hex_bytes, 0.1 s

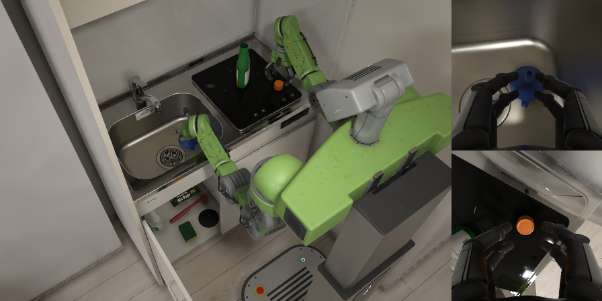R 217 1227 1271, 0 100 0, 89 0 -45, 48, tips 19 -32 147, 18 32 147, -18 32 147, -18 -32 146. L -164 1385 1111, -25 81 53, 90 0 43, 25, tips 19 21 146, 18 -21 146, -18 -21 146, -18 21 147. Camera 2004, 0 81 59, 100 1 0

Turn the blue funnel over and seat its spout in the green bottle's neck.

8008008008008008009E68008008008008008008008008008008008007FD7FE808800800800CE58007F380080080C80080080C8008007E6806
